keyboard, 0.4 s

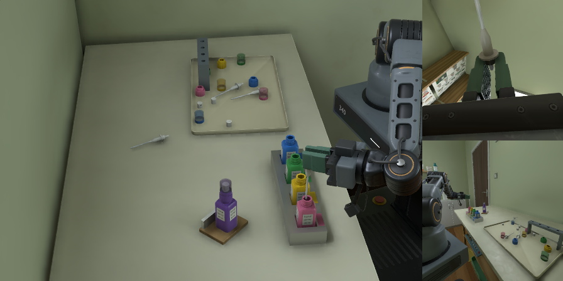R 177 877 1149, -90 10 43, -44 -3 -90, 10. Base. Camera 1082, -2 58 81, 100 3 0

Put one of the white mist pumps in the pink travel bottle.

> f47 x10
